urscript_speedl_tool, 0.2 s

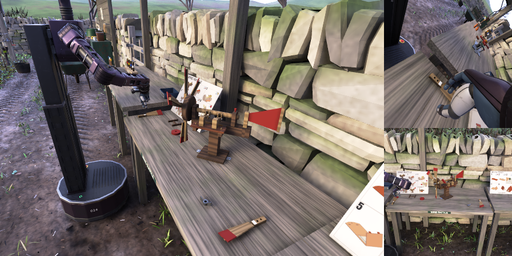R -301 514 1357, 21 97 -8, -41 16 90, 33, tips 13 17 104, 20 62 105, 5 62 105, -8 34 56, -18 33 50. Base. Camera 617, 1 44 90, 100 -3 0

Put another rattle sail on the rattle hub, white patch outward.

speedl(in_tool([0.039, 0.157, 0.040, -0.39, 0.37, -0.07]), a=5)
rq_move(152)
set_thumb([0.000, 0.000, 0.000])
set_index([0.000, 0.000, 0.000])
set_middle([0.000, 0.000, 0.000])
set_ring([0.000, 0.000, 0.000])
set_little([0.000, 0.000, 0.000])
set_base([0.000, 0.000, 0.00])
